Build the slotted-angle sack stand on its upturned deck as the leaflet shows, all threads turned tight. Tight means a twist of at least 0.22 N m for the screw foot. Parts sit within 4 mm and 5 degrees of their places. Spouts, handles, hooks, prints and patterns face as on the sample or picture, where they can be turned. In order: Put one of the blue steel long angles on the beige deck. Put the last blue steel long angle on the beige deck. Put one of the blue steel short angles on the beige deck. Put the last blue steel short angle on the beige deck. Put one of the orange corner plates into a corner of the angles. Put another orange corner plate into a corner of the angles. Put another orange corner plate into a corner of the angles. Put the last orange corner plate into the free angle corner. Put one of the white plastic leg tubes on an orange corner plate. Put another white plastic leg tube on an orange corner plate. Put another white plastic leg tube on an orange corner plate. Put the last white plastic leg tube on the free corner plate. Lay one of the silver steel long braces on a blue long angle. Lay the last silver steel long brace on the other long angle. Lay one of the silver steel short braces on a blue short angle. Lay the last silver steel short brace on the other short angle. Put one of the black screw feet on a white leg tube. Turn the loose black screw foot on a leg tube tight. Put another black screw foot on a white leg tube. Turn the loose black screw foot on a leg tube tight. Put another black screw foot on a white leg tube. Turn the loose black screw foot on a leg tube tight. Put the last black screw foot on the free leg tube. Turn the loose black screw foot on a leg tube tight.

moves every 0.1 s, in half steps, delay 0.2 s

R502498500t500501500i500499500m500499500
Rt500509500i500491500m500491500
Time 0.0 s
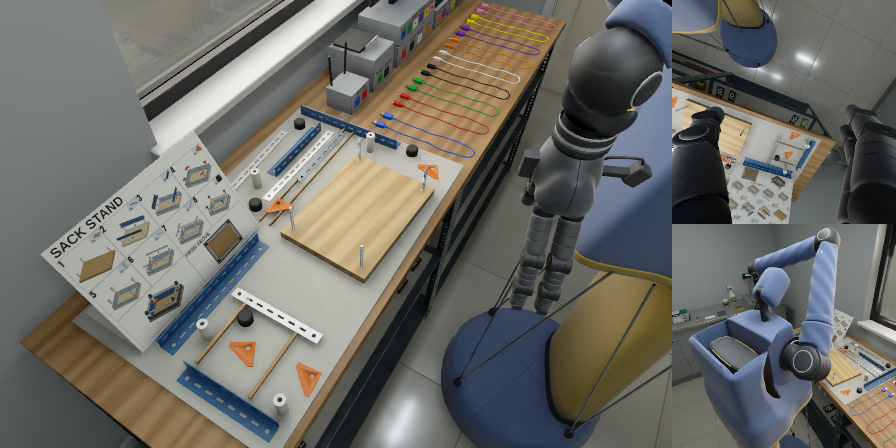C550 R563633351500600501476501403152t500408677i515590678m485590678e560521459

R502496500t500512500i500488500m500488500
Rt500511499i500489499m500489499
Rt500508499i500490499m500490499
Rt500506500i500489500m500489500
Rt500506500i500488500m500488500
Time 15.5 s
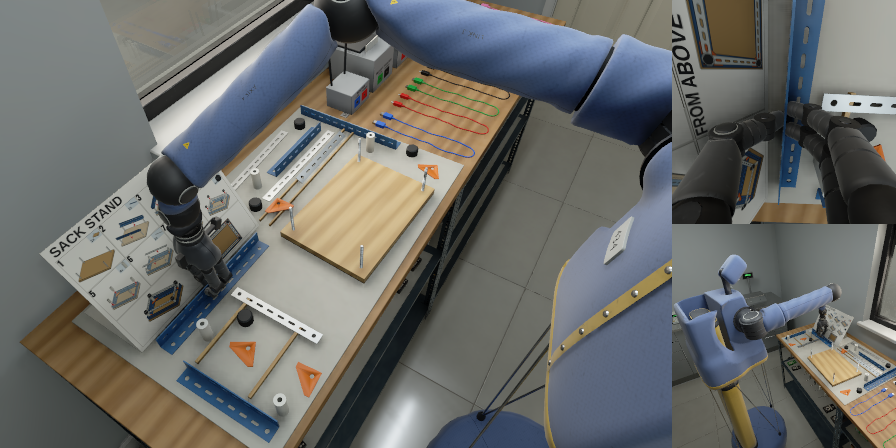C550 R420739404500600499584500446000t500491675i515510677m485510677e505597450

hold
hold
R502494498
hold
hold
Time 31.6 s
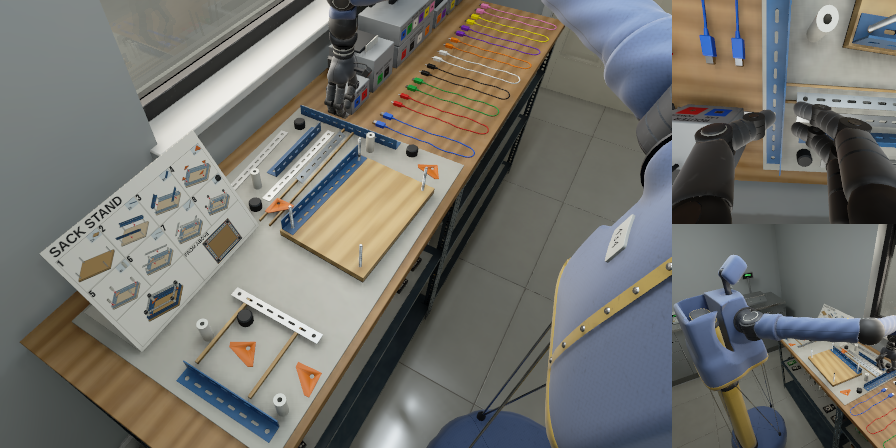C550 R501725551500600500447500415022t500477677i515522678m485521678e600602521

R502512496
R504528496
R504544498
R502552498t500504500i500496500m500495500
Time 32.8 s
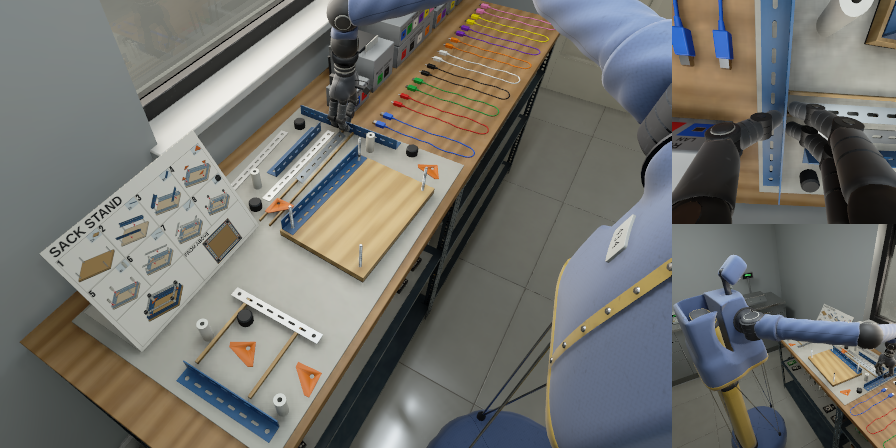C550 R502739551500600500447500415005t500486677i515515678m485512679e598608521

Rt500500499i500495500
Rt500502499i500499500m500498499
Rt500513494i500493496m500489496
Rt500524488i500484492m500481492
Rt500531482i500478488m500475488
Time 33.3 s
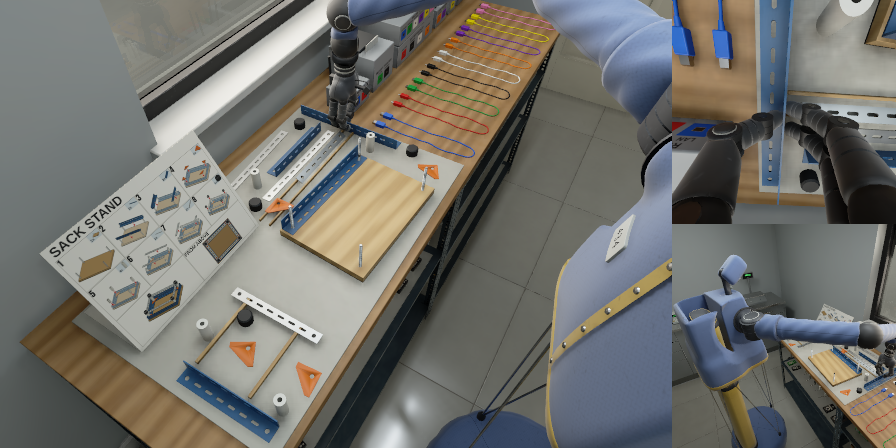C550 R502739551500600500447500415000t500488677i515510678m485511678e598608521

hold
hold
R500482498
R500464498e492484498
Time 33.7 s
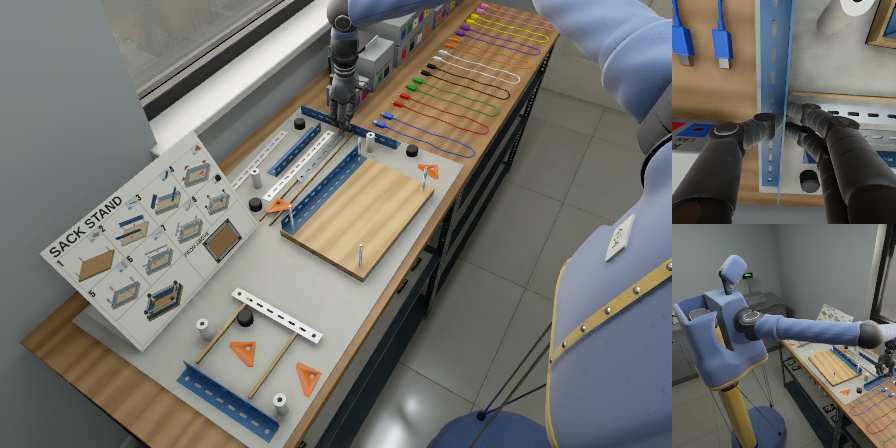C550 R502739551500600500447500415000t500491676i515509677m485509678e598608521

R500436496
R502412494
R507402484500494500500
R510404471500488498500
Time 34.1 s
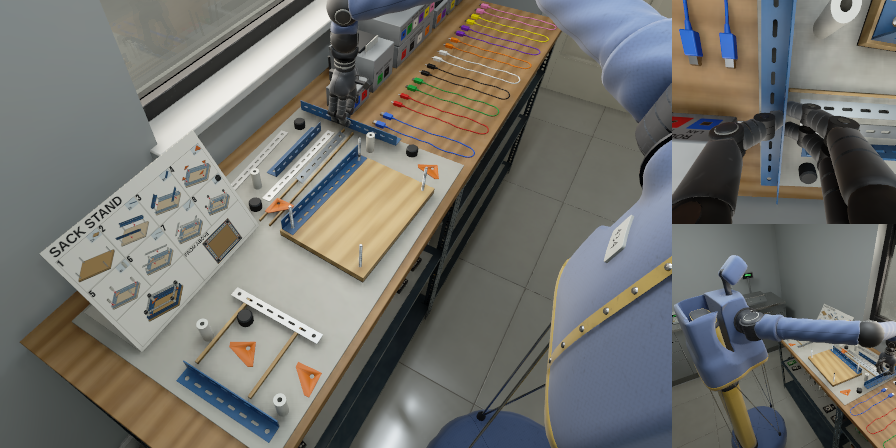C550 R502735551500600500447500415000t500490676i515509677m485509678e600605521

R515418447500480498500
R521438423500470498500e528474502
R530462400500460498500e530480502
R533476380500454498500
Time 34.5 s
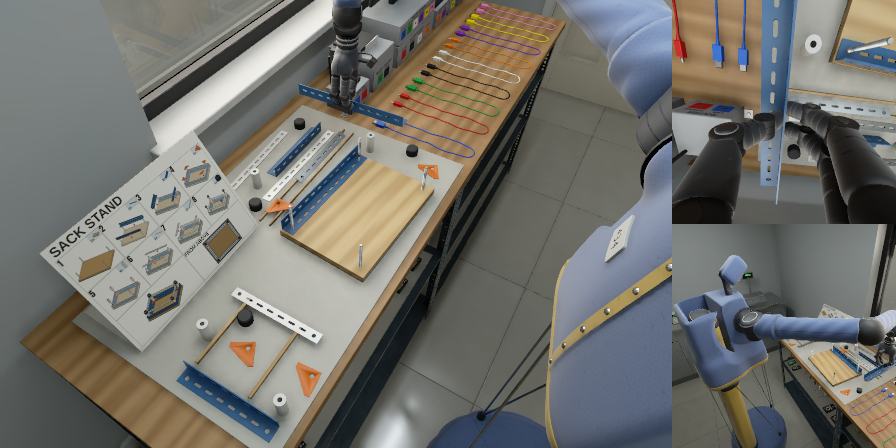C550 R504714545499600500455500411000t500490676i515509677m485509678e607598522

R536486372498450498500
R538490370498448498500
R538490370498448500500e520500501
R538490370498448500500e514498501
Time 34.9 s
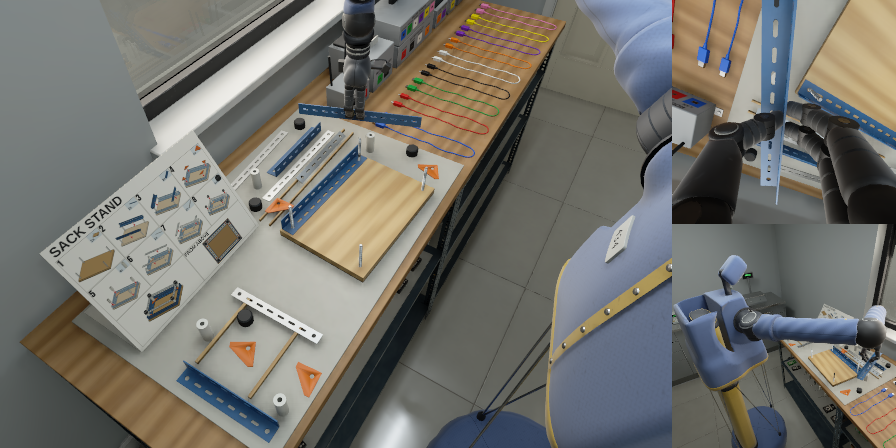C550 R510709525500600501481501402000t500490676i515509677m485509678e616595523

R538490368498448498500e502498500
R536490368498448498500e494498500
R536490370498448498500e484492497
R538490370498450498500e482492499
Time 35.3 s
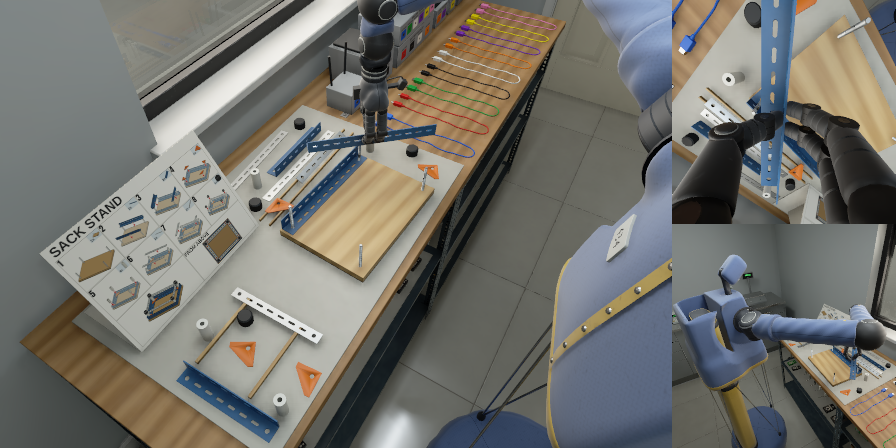C550 R520707494499600501525501403000t500490676i515509677m485509678e620594523

R537490374498450498500e470494496
R535490380498452498500e464490496
R530492394498458498500e460488494
R525494409498466498500e466490496
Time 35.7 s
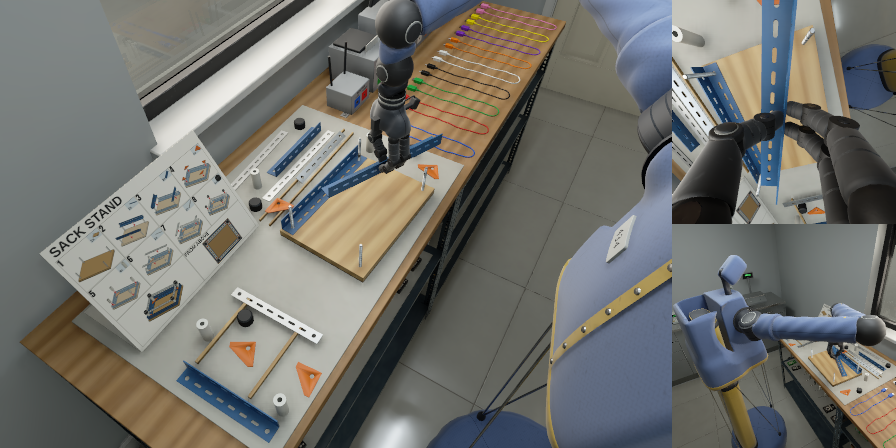C550 R528706467500600501559501419000t500490676i515509677m485509678e614592522

R518498431498474500500
R513504451498480500500t500529483m500475487
R510512471
R505514486498496498500
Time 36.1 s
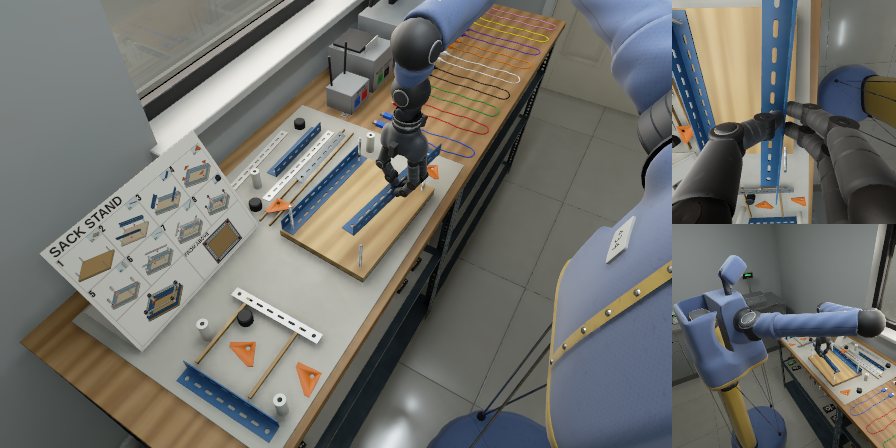C550 R533705448499600501578501438000t500490676i515509677m485509678e605589520

R502508494
hold
hold
hold
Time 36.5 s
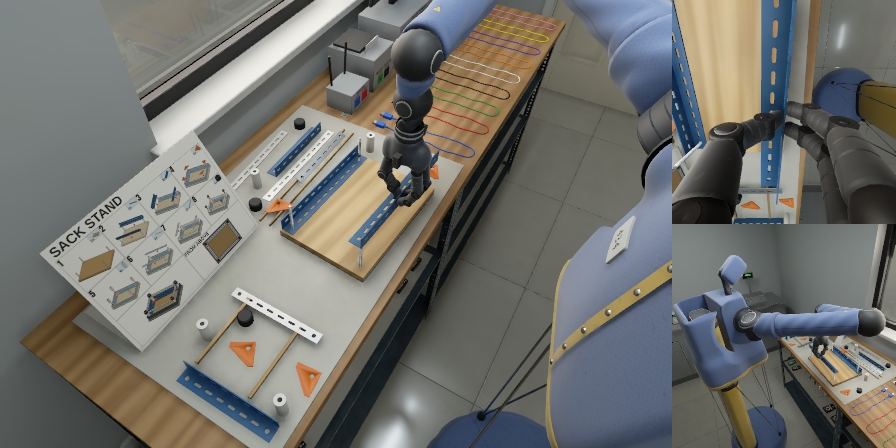C550 R535709444500600500581500442000t500490676i515509677m485509678e602591520

hold
hold
hold
hold
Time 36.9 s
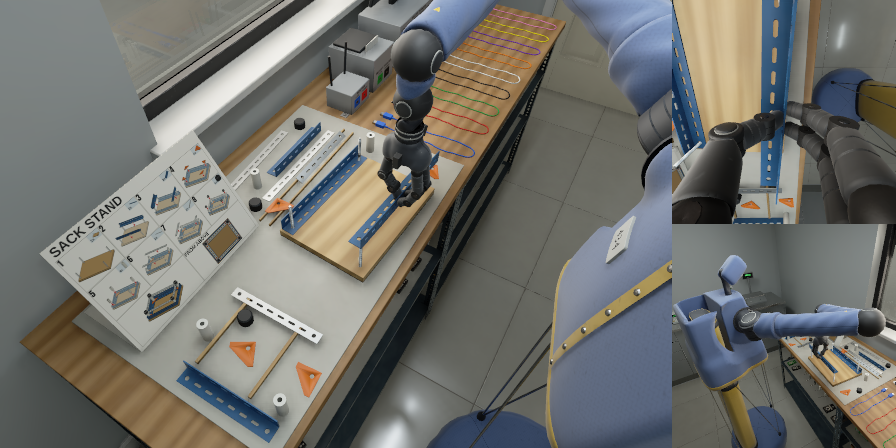C550 R535709444500600500581500442000t500490676i515509677m485508678e602591520

R502500496
R504504494502498500500
R504506494
R502504496500498502500
hold
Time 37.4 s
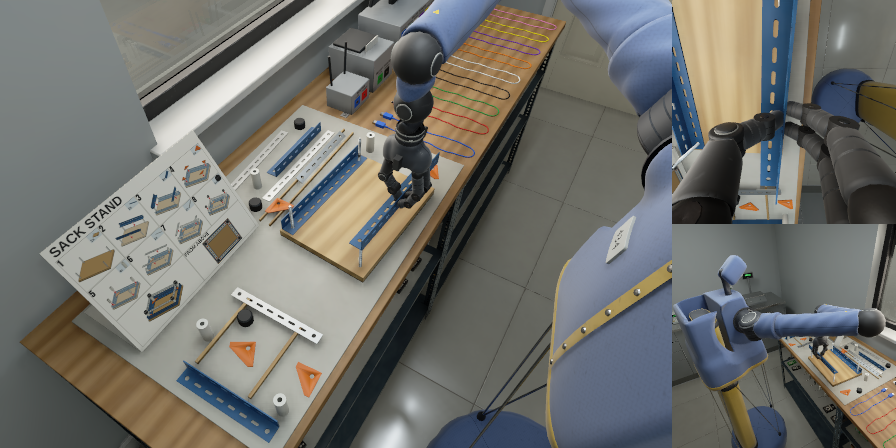C550 R535710444501600500582500442000t500490676i515509677m485508678e601591520

hold
hold
hold
hold
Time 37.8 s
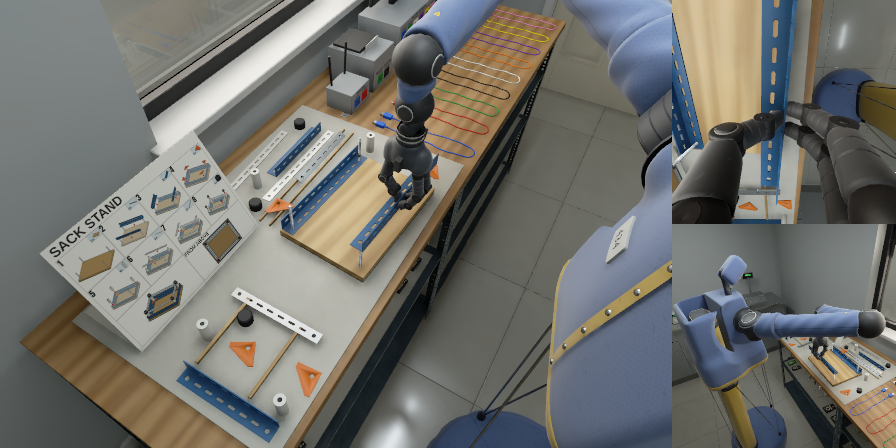C550 R535711444500600500582500443000t500490676i515509677m485508678e602592520

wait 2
R502496496
R504498496502498500500
R504502496
R502504496t500528484m500475486
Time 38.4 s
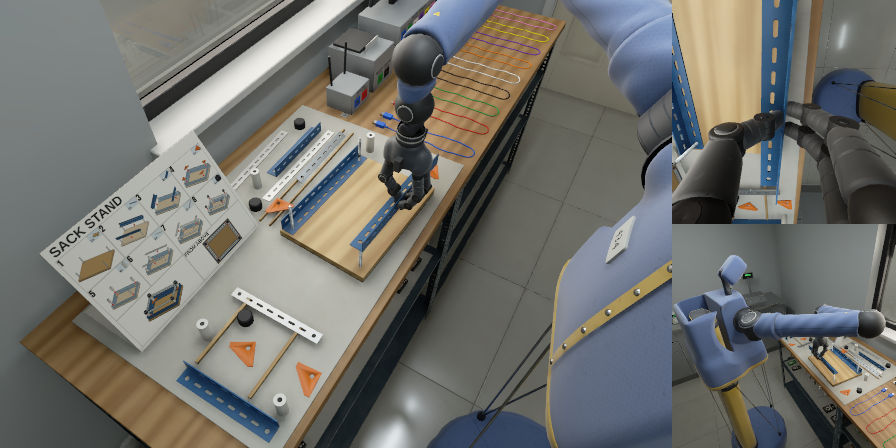C550 R535711444500600500582500443000t500490676i515509677m485508678e602592520

R500506498
R500506498500500500500
R500504498
R502504498
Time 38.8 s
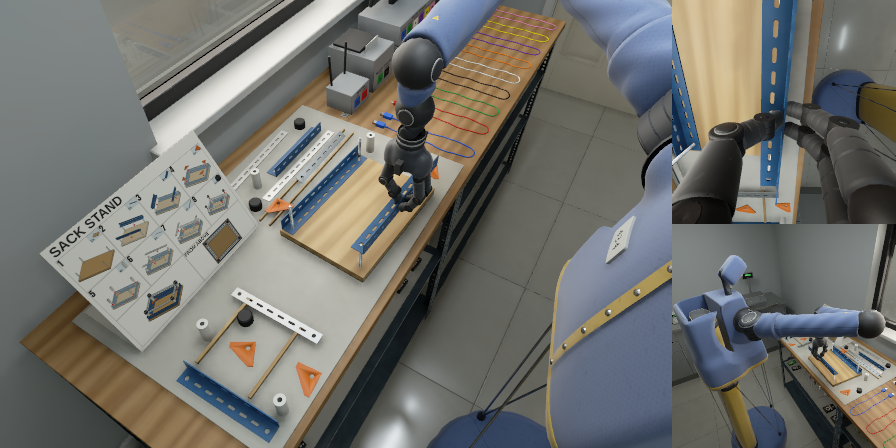C550 R535713444500600500583500444000t500490676i515509677m485508678e601593520

R502502496
R502500496
hold
hold
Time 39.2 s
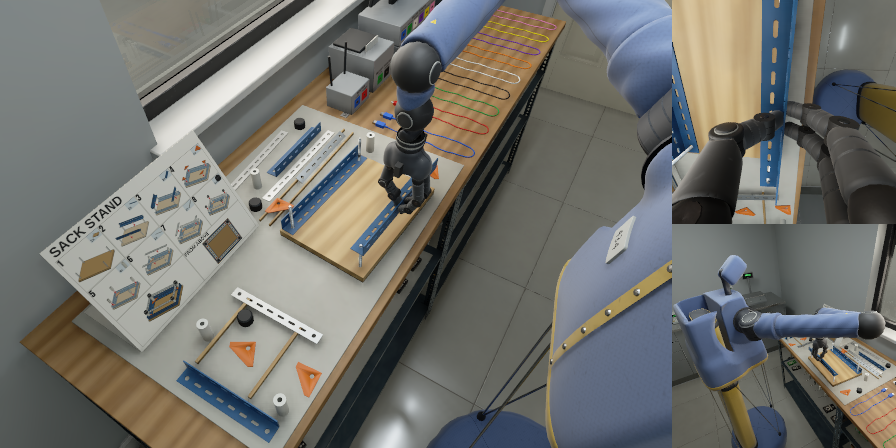C550 R535715444500600500583500444000t500490676i515509677m485508678e601594520

hold
R500504498e506502502
R500518498e502508502
R500530498e496518500
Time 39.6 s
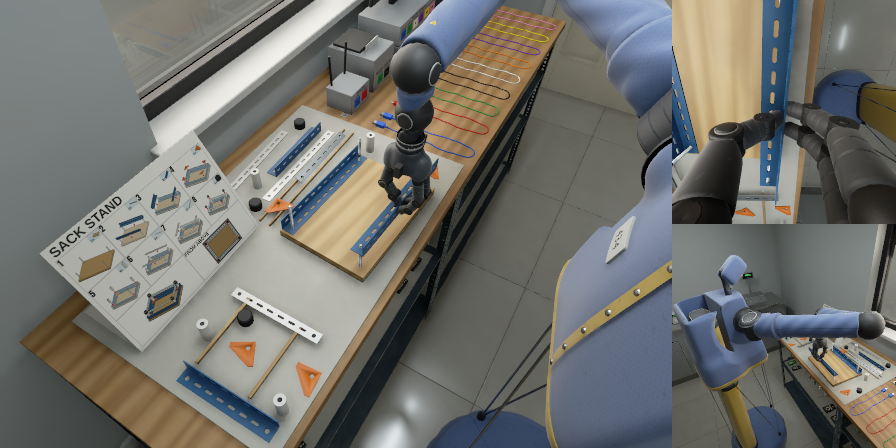C550 R535715444500600500583500444000t500490676i515509677m485508678e601594520

R502538498e496524500
R502540498e500526502
R502540498e500524502
R502536498
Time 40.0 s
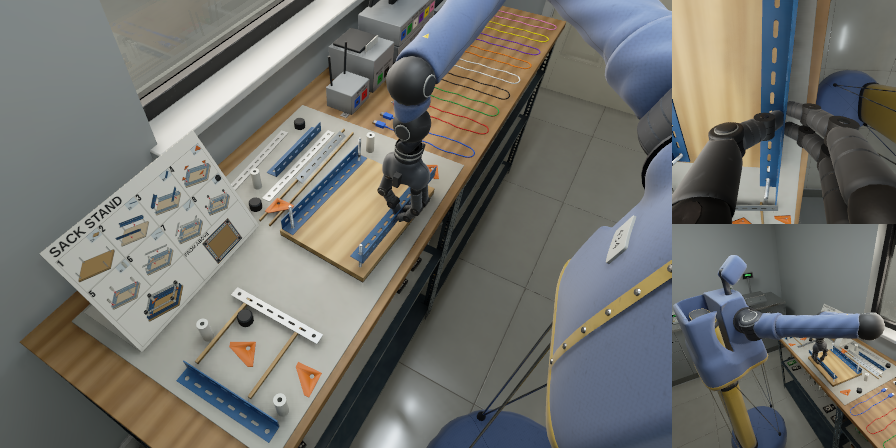C550 R535722444500600500583500444000t500490676i515509677m485508678e599597520

R500532496
R500524496
R502512498
R502502498
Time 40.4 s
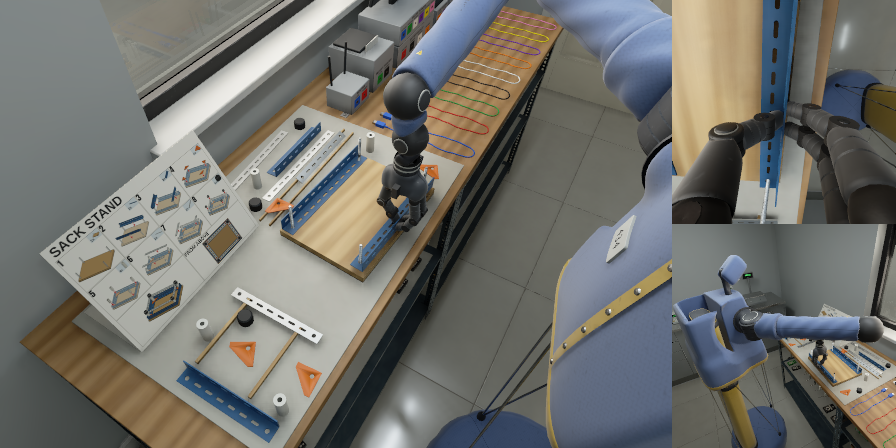C550 R535732444500600500583500444000t500490676i515509677m485508677e597602520

hold
hold
hold
Rt500515493i500489495m500487494
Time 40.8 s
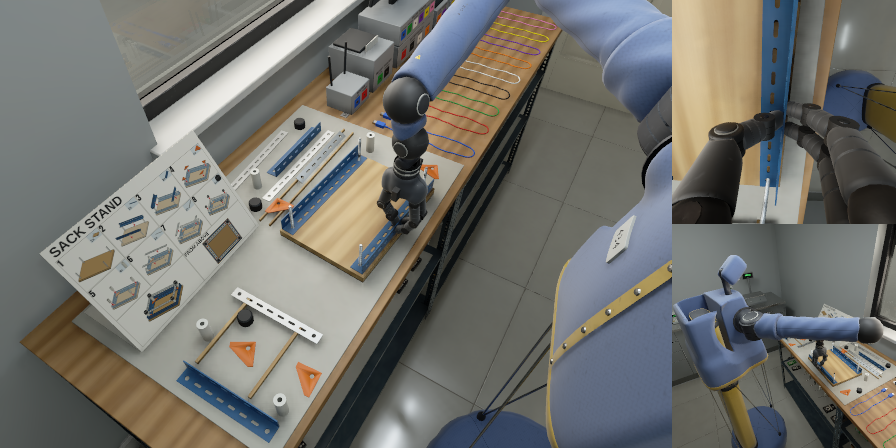C550 R535734444500600500583500444000t500490676i515509677m485508677e596603520

Rt500501500i500499500m500499500
Rt500499500i500501500m500501500
Rt500497500i500502500m500502500
R500498496t500497499i500503499m500503499
Rt500494499i500507499m500507499
Ri500505500m500506500
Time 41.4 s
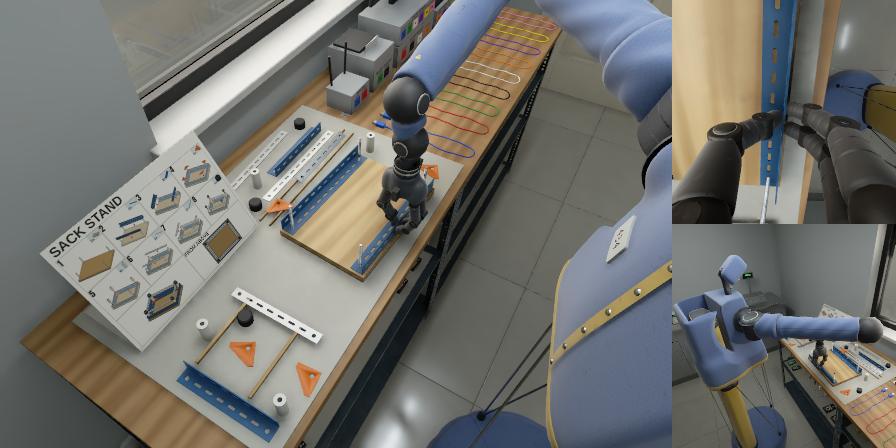C550 R535733444500600500583500444001t500487677i515511678m485510678e596603520

Rt500496500
Ri500501501
hold
R502490498t500496500i500504500m500505500
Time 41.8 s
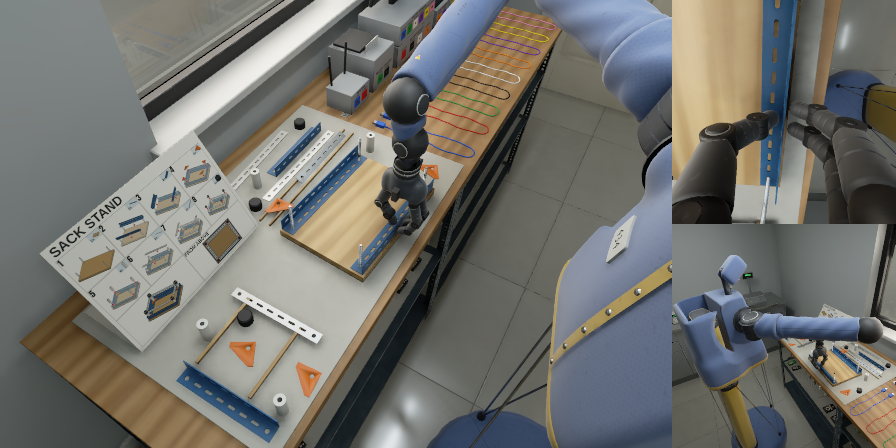C550 R535734444500600500583500444013t500481676i515517677m485516678e596603520

R502476498i500504500
R496460504
R487446515
R470450534e526474504
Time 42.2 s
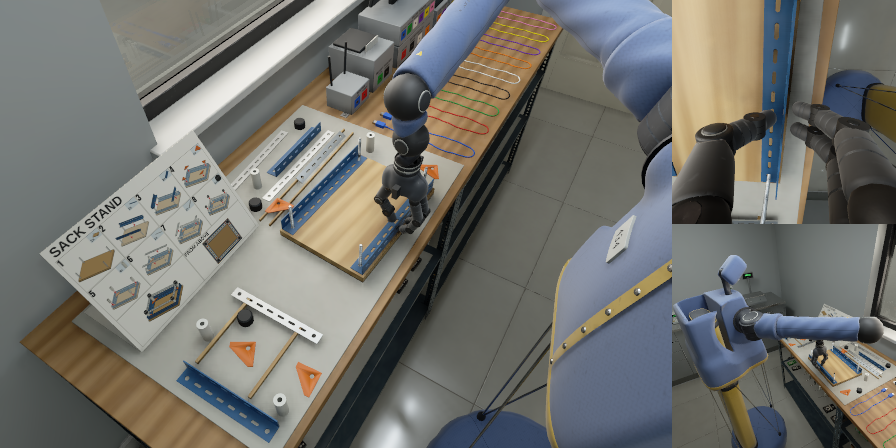C550 R535731444500600500583500444020t500478676i515520678m485521678e597602520

R451468557500498500500e516480499
R433486578e512492501
R422492594e506498500
R416494599500498500500e490498497
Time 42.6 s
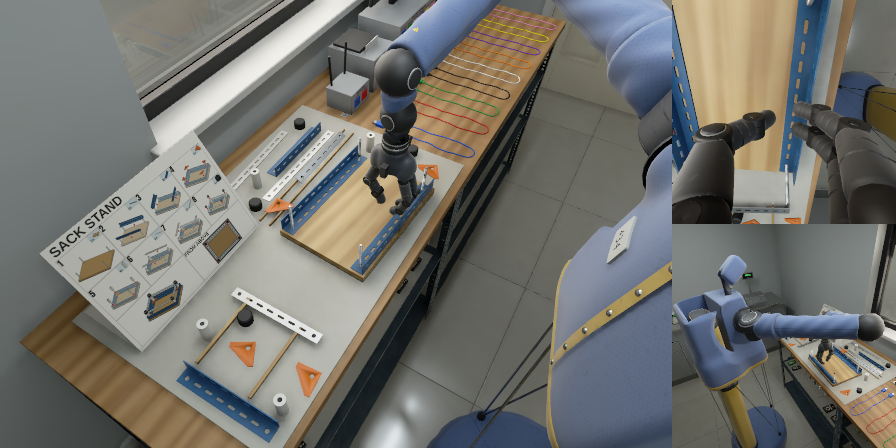C550 R527722454500600500583500444022t500477676i515521678m485521678e601597521

R416496601e480496495
R416496601
R416494601504498502500
R414492601
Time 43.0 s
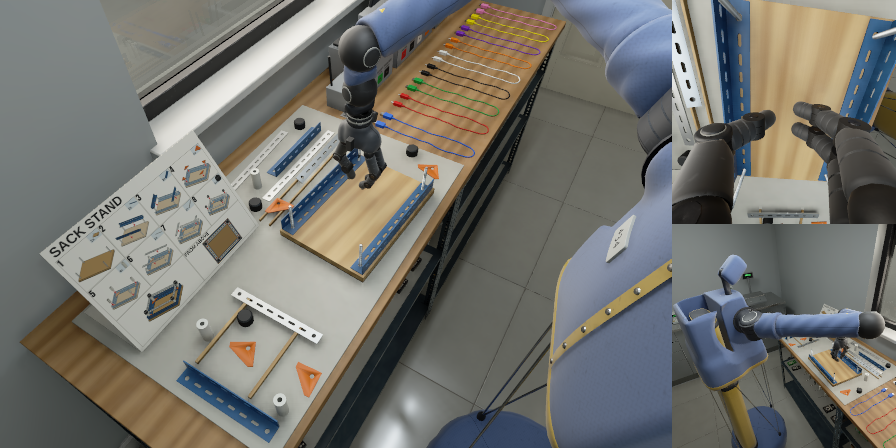C550 R510722473501600499584499445022t500477676i515521678m485521678e598596520

R416496601e451496487
R416498599502498502500e439496482
R414496599e435504480
R420496596e433508478
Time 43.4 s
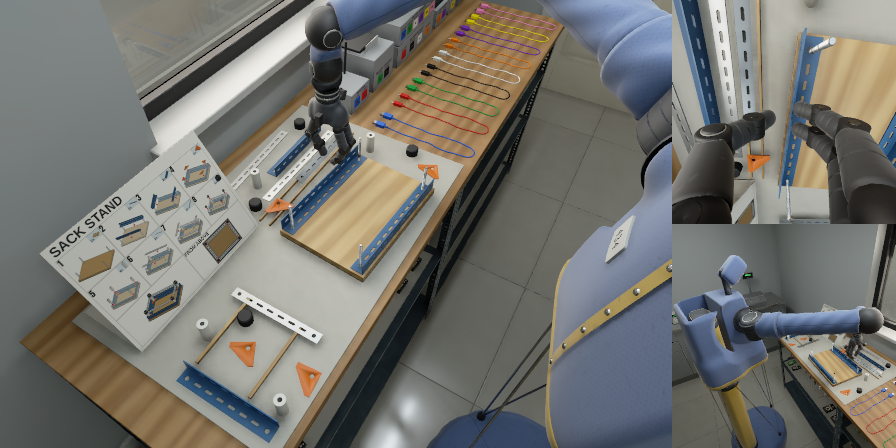C550 R491722496501600499584499446022t500477676i515521678m485521678e590595518

R429494586e433508476
R442496569504498502500e433508474
R457504550
R472508530
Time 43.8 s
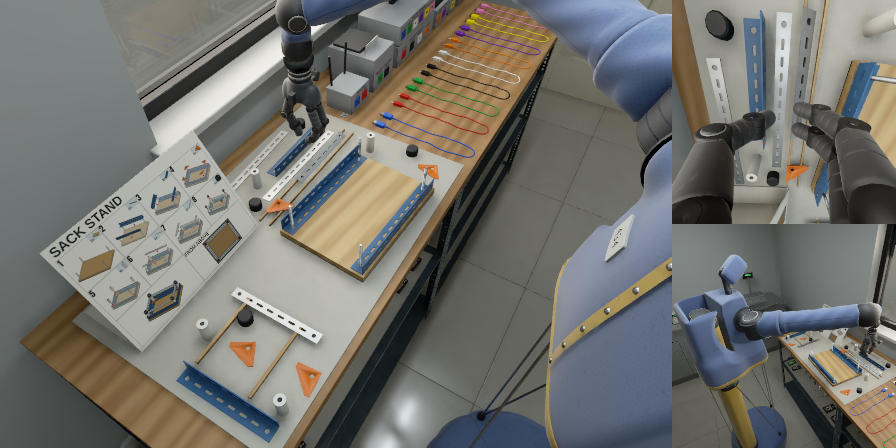C550 R472721519501600499585499447022t500477676i515521678m485521678e575595513

R487516513
R498514502
R502506496
hold
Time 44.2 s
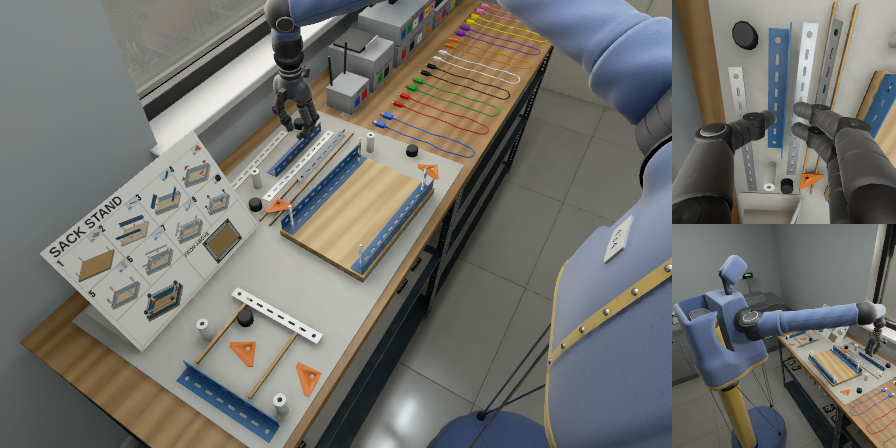C550 R467725526500600500585500447022t500477676i515521678m485521678e568597510

hold
hold
R500512498
R502530498
